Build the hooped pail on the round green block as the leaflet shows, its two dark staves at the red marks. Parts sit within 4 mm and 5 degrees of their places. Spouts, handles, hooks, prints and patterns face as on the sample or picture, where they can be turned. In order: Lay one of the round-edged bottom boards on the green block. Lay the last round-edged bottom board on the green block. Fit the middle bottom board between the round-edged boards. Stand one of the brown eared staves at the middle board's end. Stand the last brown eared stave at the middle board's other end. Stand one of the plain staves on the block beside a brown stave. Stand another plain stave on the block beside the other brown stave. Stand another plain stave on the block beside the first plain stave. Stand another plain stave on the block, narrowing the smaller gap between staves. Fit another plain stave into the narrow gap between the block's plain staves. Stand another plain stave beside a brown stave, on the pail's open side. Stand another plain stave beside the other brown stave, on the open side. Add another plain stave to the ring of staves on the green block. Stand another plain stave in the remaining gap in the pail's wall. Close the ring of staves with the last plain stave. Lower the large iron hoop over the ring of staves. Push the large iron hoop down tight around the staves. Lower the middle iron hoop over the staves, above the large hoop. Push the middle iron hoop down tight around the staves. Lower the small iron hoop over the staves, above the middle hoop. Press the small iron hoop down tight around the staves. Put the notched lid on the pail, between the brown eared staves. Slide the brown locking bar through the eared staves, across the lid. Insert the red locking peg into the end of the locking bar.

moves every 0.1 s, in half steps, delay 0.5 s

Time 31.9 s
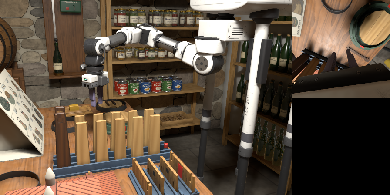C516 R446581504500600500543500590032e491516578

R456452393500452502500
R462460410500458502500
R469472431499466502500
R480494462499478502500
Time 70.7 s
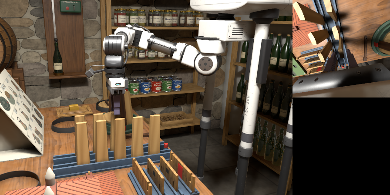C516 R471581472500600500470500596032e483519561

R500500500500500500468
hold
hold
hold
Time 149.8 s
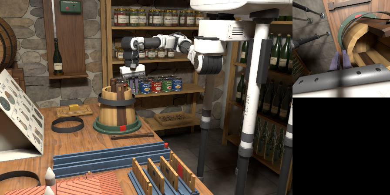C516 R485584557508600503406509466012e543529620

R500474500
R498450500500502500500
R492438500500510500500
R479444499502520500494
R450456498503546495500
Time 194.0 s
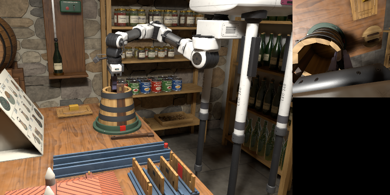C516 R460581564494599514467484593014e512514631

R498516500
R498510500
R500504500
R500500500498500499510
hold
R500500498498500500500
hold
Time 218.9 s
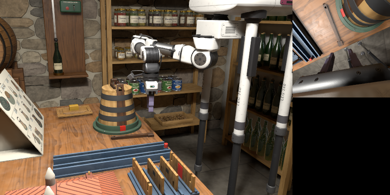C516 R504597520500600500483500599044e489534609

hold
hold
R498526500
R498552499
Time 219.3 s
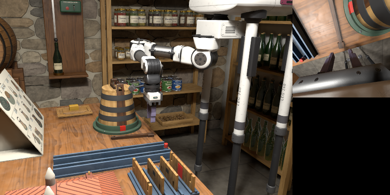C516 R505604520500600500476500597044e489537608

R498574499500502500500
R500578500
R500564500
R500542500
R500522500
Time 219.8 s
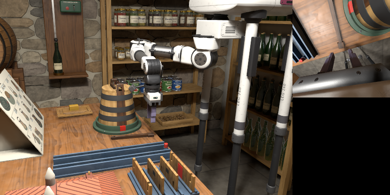C516 R505607520500600500476500597044e489539608

R500508500
hold
R500500500500500500460
R500500500500500500460
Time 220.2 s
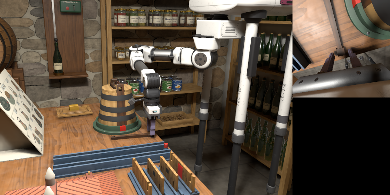C516 R504621519500600500477500597044e488546607

R500500500500500500460
R500500500500500500464
hold
hold
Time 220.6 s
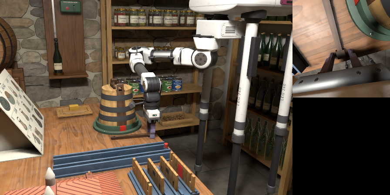C516 R505623520500600500477500597044e488546607

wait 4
R500476500500502500500
R497450497500510500500
R487420479500534500500
R476402459500560500500
R465392439500576500500
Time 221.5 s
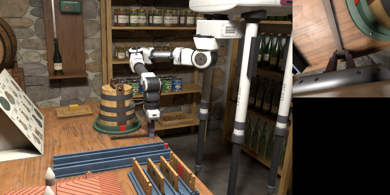C516 R505623520500600500477500597025e488546607

R460392429500584500500
R459390426500588500500
R457390426500588500500e486442427
R457392426500586500500e491440430
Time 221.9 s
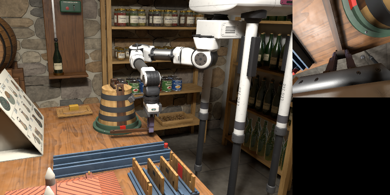C516 R503611517500600500492500600025e487540604

R460402429500584500500e496442433
R467432442500576502500
R476468459500564502500
R484504477498542500500
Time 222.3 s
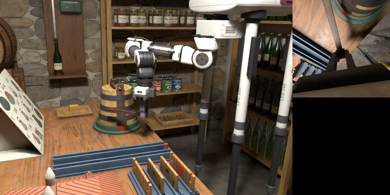C516 R495589503500600500549500587025e483529591

R494522491498522500500
R498520500500508500500
R500508500
hold
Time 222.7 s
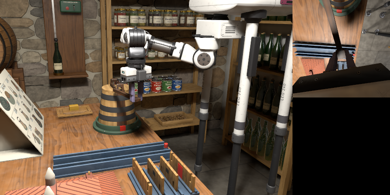C516 R488572490499600501588500548025e483519579

hold
hold
R497500511
R495500520
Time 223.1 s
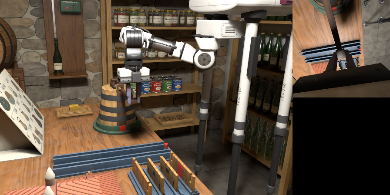C516 R487574488499600500594500534025e482519579

R492500527
R492500525
R492500525
R492500525
R492500525
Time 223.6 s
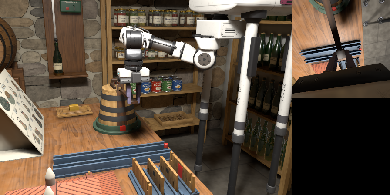C516 R486574489499600500594501534025e483519580

R490500525
R488500536
R485500547
R481498556e515508552
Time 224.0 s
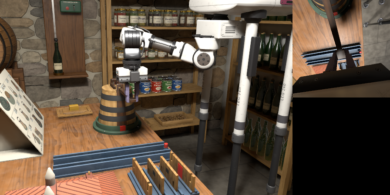C516 R485574494499600500594500534025e484520586

R477498559e516514556
R477500559e518512555
R481500556
R485500547
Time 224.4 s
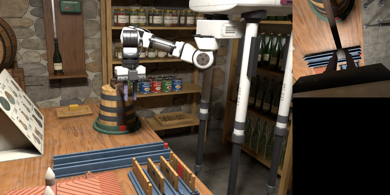C516 R483574501499600500594501534025e485520593

R488500536
R490500527
R492500525
R492500527
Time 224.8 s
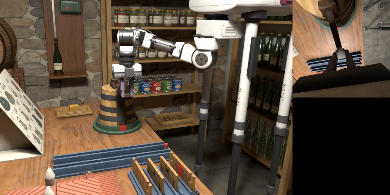C516 R478574512499600500594501534025e489522604

R490500527500502500500
R488500528
R489500530
R489500531
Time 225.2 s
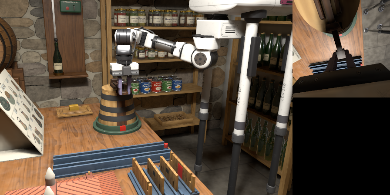C516 R476574520499600500594500534025e492522609

R491500529
R494500518
R498500507
hold
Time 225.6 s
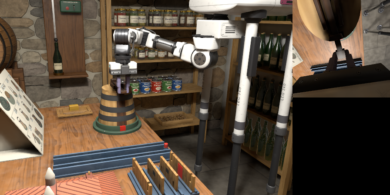C516 R474574525500600500594500533025e494523614

hold
R500500500500500500513
hold
hold
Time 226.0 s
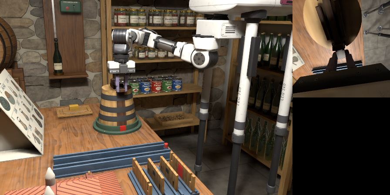C516 R472574530499600500594500533025e496523617

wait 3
R500488500
R500466500
R503454497500498500500
R508464492500494500500
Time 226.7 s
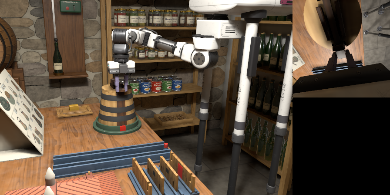C516 R472574530499600500594500533038e496523617

R522490474500486500494
R542518451500474500500e475512467
R561540430500462500500e464520447
R574552414500456500500e457526432
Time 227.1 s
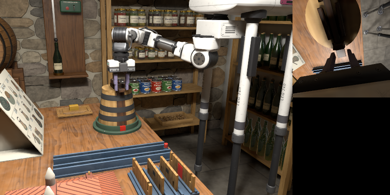C516 R472570530499600500594501533038e497520617

R581556408500452500500
R582558406500450500500
R583558408500450500500
R583558408500450500500
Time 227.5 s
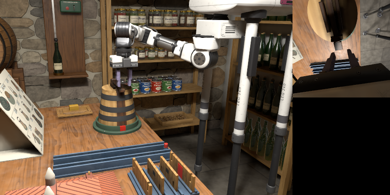C516 R478570523499600500589501545034e492521610

R583558408500450500500
R582558406498450499500e480534383
R572560417498454499500e488542392
R558566434500458500500
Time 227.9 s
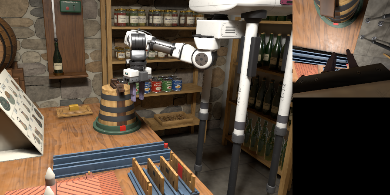C516 R494581505499600501569500572032e484526592

R537560458500468500500
R518548481498482500500
R503528495498494500500
hold
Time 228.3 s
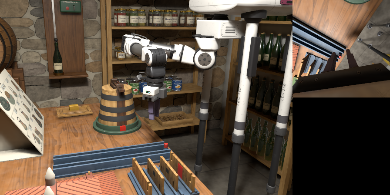C516 R511593486499600500540500592032e479532568

hold
hold
hold
hold
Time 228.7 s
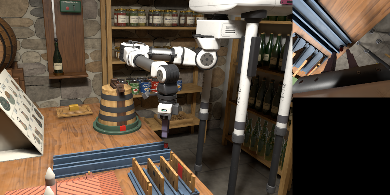C516 R517604478499600500522500598032e479537560

R500524500
R500548498500500498500
R500554498
R498540500
R500522502
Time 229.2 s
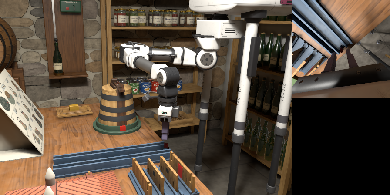C516 R517605478499600500522500598032e479537560

hold
R500502500500500500468
hold
hold
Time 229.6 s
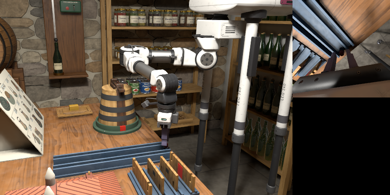C516 R517613478500600500522500598032e479542559

hold
hold
hold
hold
hold
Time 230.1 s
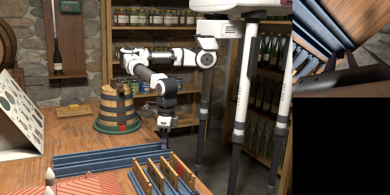C516 R517614478500600500522500598032e479543560

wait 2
R500482498
R500462500
R500438500500504500500
R497424505500508500500
R489404515500514500500
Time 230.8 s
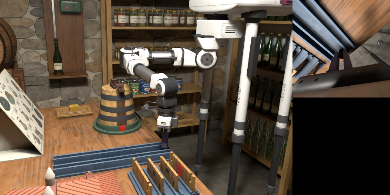C516 R517615478500600500522500598013e479542559

R479390532500520500500
R466390554500526500500e505452573
R452406573500528500500
R440428591502530500500
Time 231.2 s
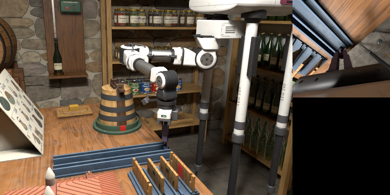C516 R517604479500600500524500597013e479537561

R434444600502530500500
R431454605502528500500
R431460607500528500500e539498620
R431460607500528500500e544504615
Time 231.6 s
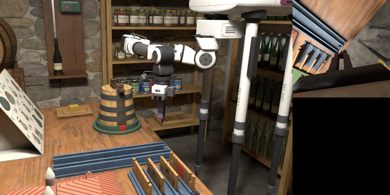C516 R511583488499600499540501592013e480527574

R429460608502528500500
R429460606502528500500
R431460605502528500500e566466587
R429458606500528500500e570460578
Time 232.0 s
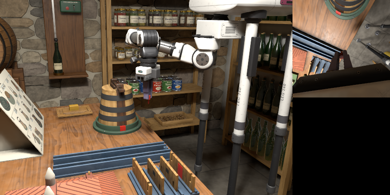C516 R497572509500600499557501582013e487523599

R429458608500530500500
R431460607500528500500
R431462605502528500500
R432470603502528501500
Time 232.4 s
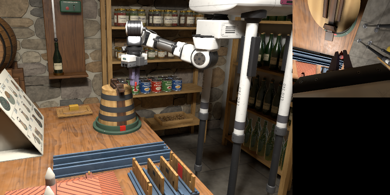C516 R483564531500600500572500569013e498521619

R437486596502530501500e544476528
R452520573500526500500e536482522
R468546547500522500500e521502518
R485552522500514502500
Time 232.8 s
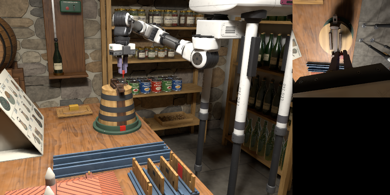C516 R469556553501600499585500553013e510517631

R496538507
R500520500
R500508498500500500500
R500502498
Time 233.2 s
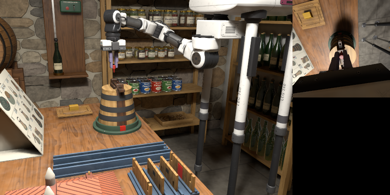C516 R459558568501600499593500537013e517515636

hold
hold
R502510500
R500520500
